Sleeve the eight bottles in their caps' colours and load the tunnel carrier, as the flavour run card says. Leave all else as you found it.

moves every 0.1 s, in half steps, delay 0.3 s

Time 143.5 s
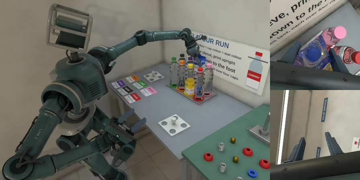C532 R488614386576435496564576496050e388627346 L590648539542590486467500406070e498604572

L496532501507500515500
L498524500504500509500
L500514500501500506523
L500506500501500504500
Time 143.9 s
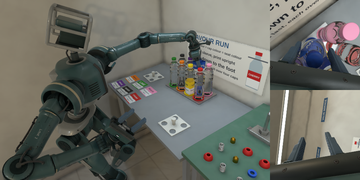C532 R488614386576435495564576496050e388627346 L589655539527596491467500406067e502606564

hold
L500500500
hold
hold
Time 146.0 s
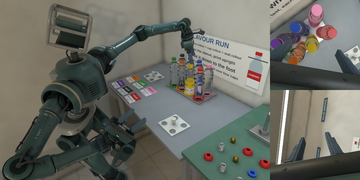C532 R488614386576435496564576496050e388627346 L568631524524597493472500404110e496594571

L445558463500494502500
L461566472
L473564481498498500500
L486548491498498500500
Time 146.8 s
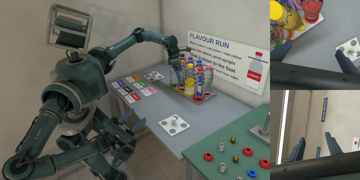C532 R488614386576435496564576496050e388627346 L550650511525597494477500403110e494599576

hold
hold
hold
L502498500
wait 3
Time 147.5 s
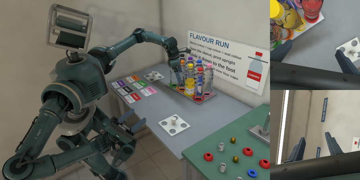C532 R488614386576435496564576496050e388627346 L550651511525597495477500403110e494599576

B500499502
B500496507
B499491514
L500500500 B499485522
B499480529
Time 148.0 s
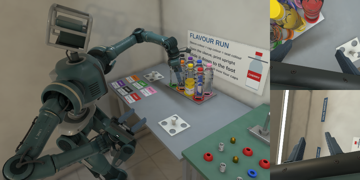C532 R489614386576435496564576497050e389627346 L550651512525597495478500402110e493599576

B499476536
B499473541
B499470546
B498468550
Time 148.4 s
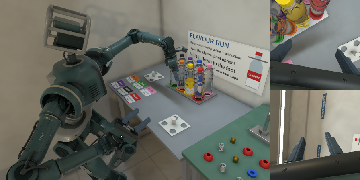C532 R494614386576435503564576502050e398627337 L544651516525597497486500401110e482599575

B498466553
B499464555
B499463556
B499464556
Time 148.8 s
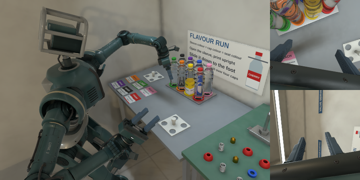C532 R503614387575435514564576512050e415627324 L533651524525597501501500400110e463599572

B499464555
B499465553
B499468549
B499471545
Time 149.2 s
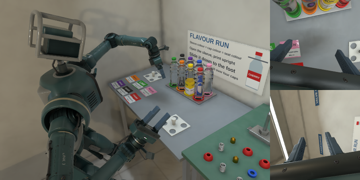C532 R513614390571435527561576522050e438627313 L520651529525597505518500402110e442599566

B499474540
B499477535
B499482528
B499487521
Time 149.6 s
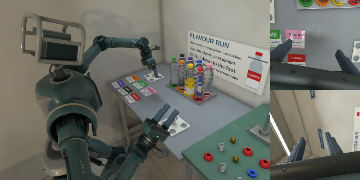C532 R521614393567435536557576531050e457627306 L508651532524597508532500405110e427599557

B499491514
hold
hold
hold
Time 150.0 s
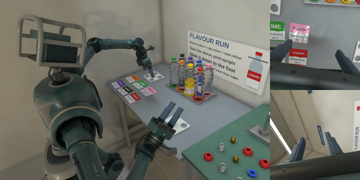C532 R525614395564435541555576535050e467627304 L502651533523597510538500408110e419599553

hold
hold
hold
R500508500e500508500 L500508500e500508500
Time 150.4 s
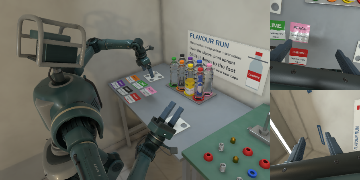C532 R525614395564435541555576535050e467627304 L502651533523597510538500408110e419599553

R500522500e500522500 L500522500e500522500
R500538500e500538500 L500538500e500536500
R500548500e500546500 L500550500e500546500
R500552500e500550502 L500552500e500548500
R500550500e500548502 L500550500e500548500
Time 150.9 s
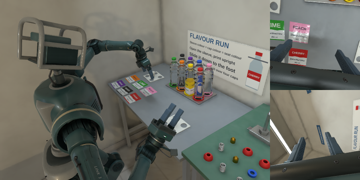C532 R525619395564436541554576534050e467631304 L502656533523597510538500408110e419604553

R500544500e500544500 L500544500e500544500
R500532500e500536498 L500532500e500538500
R500516500e500520498 L500514500e500524500
L500502500
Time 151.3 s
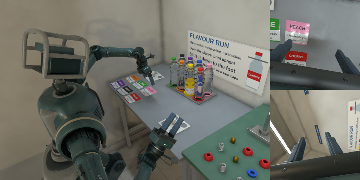C532 R525630395564435541555576535050e467642304 L502667533523597510538500408110e419614553

hold
hold
hold
L488506501
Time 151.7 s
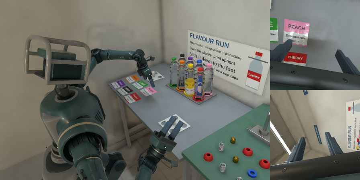C532 R525632395564435541555576535050e467644304 L502668533523597510538500408110e419617553

L472512502500498500500
L451520502500494500500
L433528502500492500500
L415536504500492500500
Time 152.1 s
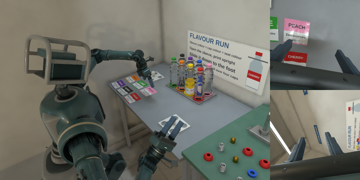C532 R525632395564435541555576535050e467644304 L499670533523597510539500408110e417618554

L405540504500492500500
L411536503500492500500
L425532502500492500500
L447524501
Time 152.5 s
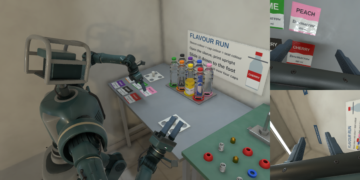C532 R525632395564435541555576535050e467644304 L482677534523597512544500410110e401623558

L465516501498496500500
L484508499
hold
L500500500
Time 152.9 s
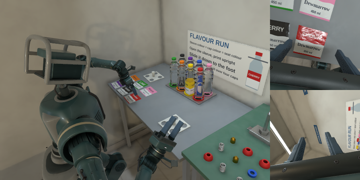C532 R525632395564435541555576535050e467644304 L469682534523597512548500412110e389628558

hold
R500502502
R496512511498498502500 L500506502499502504500
R491528522495496505481 L501516504496504511500
R484548538490492510500 L504530507492504518500
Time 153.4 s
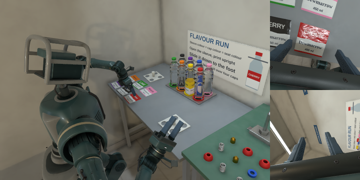C532 R525632395564435541555576535050e467645304 L469682534523597512549500413110e388628558

R479564554486488513500 L504540509487504523500e531496502
R475574563485486516500 L502542510487506523500e536492498
R470576570483484516500 L502538510490506519500e531500500
R468574572483484516500 L501532506492502512500e522504499
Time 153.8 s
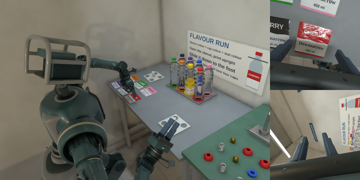C532 R522642403566443549547582532031e468652306 L469688535511599505546500411110e393628558

R469572574483486516500 L500528502495500507500
R467572577483486516500 L500522502
R464564579483484516500 L500518500
R462560582483484518500 L500514500
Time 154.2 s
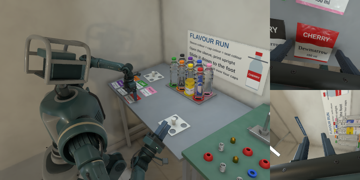C532 R516656417566456561535590527031e469661310 L469695537501600499544499410110e398627558

R463556584483484518500e512552548 L500508500
R464550588483484516500e518548555 L500508502
R462544588483486516500e519546561 L500508502500502500482
R458538591483486516500
